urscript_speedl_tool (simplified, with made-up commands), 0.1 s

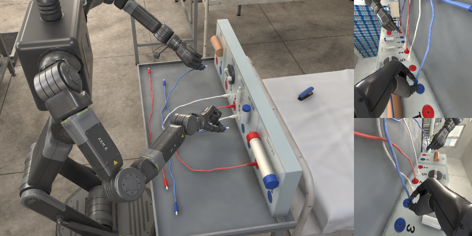R 150 979 976, 79 61 5, -6 0 100, 1, tips 13 35 124, 16 57 126, 7 45 63, -10 43 56, -22 41 51. L 95 980 1369, 77 61 18, -23 0 97, 1, tips 14 -36 124, 16 -58 126, 7 -45 63, -11 -43 56, -22 -42 51. Base. Camera 1064, -1 69 72, 100 1 0

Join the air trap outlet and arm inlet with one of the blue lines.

right: speedl(in_tool([-0.017, 0.025, 0.114, 0.00, 0.00, 0.00]), a=5)
right: rq_move(255)
right: set_thumb([0.000, 0.000, 0.000])
right: set_index([0.000, 0.000, 0.000])
right: set_middle([0.000, 0.000, 0.000])
right: set_ring([0.000, 0.000, 0.000])
right: set_little([0.000, 0.000, 0.000])
left: speedl(in_tool([-0.013, -0.002, 0.101, 0.04, 0.05, 0.06]), a=5)
left: rq_move(254)
left: set_thumb([0.000, 0.041, 0.020])
left: set_index([-0.009, -0.037, 0.028])
left: set_middle([0.000, 0.000, 0.000])
left: set_ring([0.000, 0.000, 0.000])
left: set_little([0.000, 0.000, 0.000])
set_base([0.000, 0.000, 0.00])
